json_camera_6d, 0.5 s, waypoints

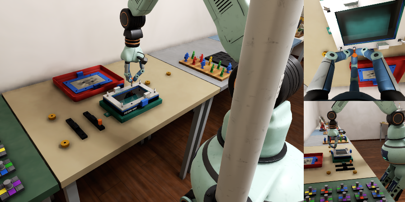R -88 -100 899, -7 84 55, -99 0 -12, 7, tips 0 -11 146, 11 6 146, -11 6 146. Base. Camera 509, 8 -83 -55
{"arm": {"position": [-0.088, -0.100, 0.899], "rotation": [0.101, 0.550, -0.829, -0.993, 0.001, -0.121], "gripper": 0.007, "thumb": [0.000, -0.011, 0.146], "index": [0.011, 0.006, 0.146], "middle": [-0.011, 0.006, 0.146]}, "base": [0.000, 0.000, 0.000]}

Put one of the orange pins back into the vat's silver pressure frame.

{"arm": {"position": [-0.088, -0.093, 0.904], "rotation": [0.101, 0.551, -0.829, -0.993, 0.001, -0.121], "gripper": 0.010, "thumb": [0.000, 0.008, 0.134], "index": [-0.013, -0.007, 0.128], "middle": [0.013, -0.008, 0.128]}, "base": [0.000, 0.000, 0.000]}
